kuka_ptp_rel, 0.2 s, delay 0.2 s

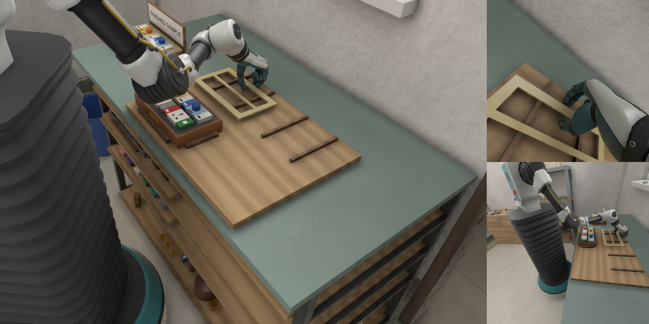R joints 10 28 72 0 -58 51, 459 -523 44, 0 0 -100, 64 -77 0, 33, tips 15 23 124, 24 71 125, 7 70 125, -10 40 66, -22 39 60. Torso joints 438. Base. Camera -679 -559 743, 74 3 -67, 7 -100 4

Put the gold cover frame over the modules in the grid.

GRIP(23.1)
SET_thumb({thumb_x 0.1, thumb_y 1.2, thumb_z 0.0})
SET_index({index_x 0.0, index_y -1.8, index_z 0.0})
SET_middle({middle_x 0.0, middle_y -1.8, middle_z 0.1})
